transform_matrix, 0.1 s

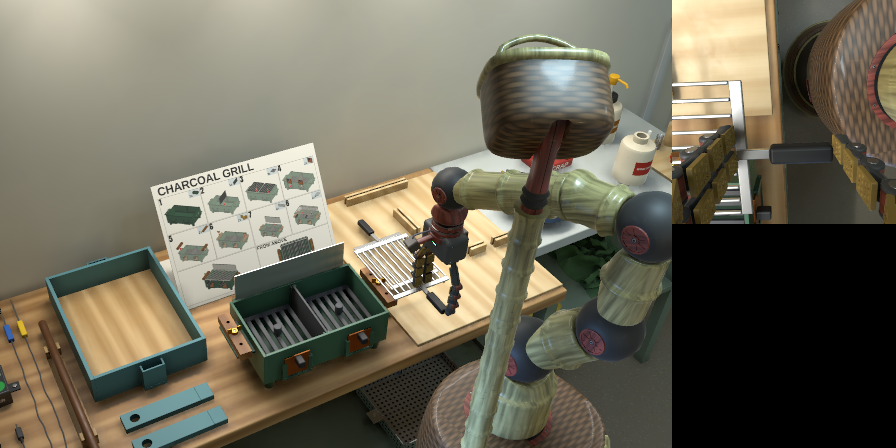R 265 6 1026, 1 -2 -100, -99 17 -1, 91. Base. Camera -554 1023 2216, 59 -52 -62, -63 -77 5
matrix: -0.168 -0.986 0.005 0.265 -0.986 0.168 -0.015 0.006 0.014 -0.008 -1.000 1.026; gripper: 0.091
base: 0.000 0.000 0.000

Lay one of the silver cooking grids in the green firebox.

matrix: -0.176 -0.984 0.010 0.277 -0.984 0.176 0.003 0.068 -0.005 -0.009 -1.000 1.027; gripper: 0.082
